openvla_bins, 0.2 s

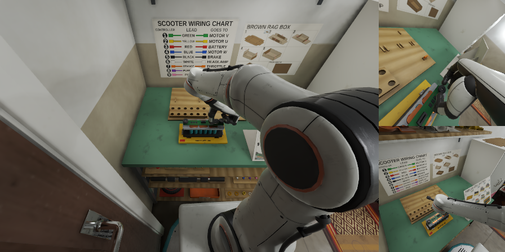R 159 -18 735, 1 67 74, 97 -19 16, 15, tips 24 41 155, 25 92 156, 9 61 105, -14 57 94, -31 56 84. Base. Camera 635, 0 -66 -75

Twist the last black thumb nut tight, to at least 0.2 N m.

129 128 128 129 78 71 29 128 128 128 128 128 128 128 128 128 128 128 128 128 128 128 128 128 128
